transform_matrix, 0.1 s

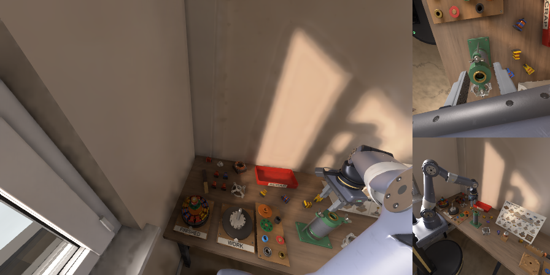R 430 -178 261, 0 0 -100, 97 23 0, 43. Base. Camera 24 179 764, 77 24 -59, 30 -95 0
matrix: -0.235 0.972 0.004 0.430 0.972 0.235 -0.004 -0.178 -0.005 0.003 -1.000 0.261; gripper: 0.043
base: 0.000 0.000 0.000

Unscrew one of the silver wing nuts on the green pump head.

matrix: -0.097 0.995 0.003 0.429 0.995 0.097 -0.004 -0.183 -0.005 0.003 -1.000 0.261
